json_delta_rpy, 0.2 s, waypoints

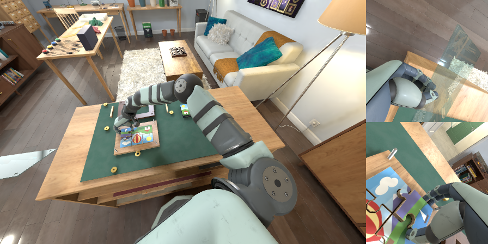R 599 14 41, 0 0 -100, 37 93 0, 54, tips 12 6 104, 20 72 106, 6 72 106, -8 36 47. L 530 432 206, 82 -45 -35, 19 -36 91, 0, tips 12 -34 104, 17 -47 104, 4 -44 105, -10 -46 101. Base. Head -34 52. Camera 117 -39 600, 51 -34 -79, -56 -83 0

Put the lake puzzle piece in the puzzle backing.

{"right": {"position": {"x": -0.1, "y": 0.0, "z": 0.2}, "grip": 0.69, "thumb": {"thumb_x": 0.5, "thumb_y": -0.5, "thumb_z": 0.0}, "index": {"index_x": 0.0, "index_y": 1.9, "index_z": 0.0}, "middle": {"middle_x": 0.0, "middle_y": 2.0, "middle_z": 0.0}, "ring": {"ring_x": 0.0, "ring_y": -0.4, "ring_z": 0.3}}, "left": {"position": {"x": -0.2, "y": 0.1, "z": 0.4}, "rotation": {"roll": 0.0, "pitch": -0.2, "yaw": 0.0}, "thumb": {"thumb_x": -3.2, "thumb_y": -13.3, "thumb_z": -5.9}, "index": {"index_x": -0.1, "index_y": 3.5, "index_z": -1.2}, "middle": {"middle_x": -0.4, "middle_y": 6.9, "middle_z": -3.2}, "ring": {"ring_x": 0.0, "ring_y": -0.1, "ring_z": 0.0}}}
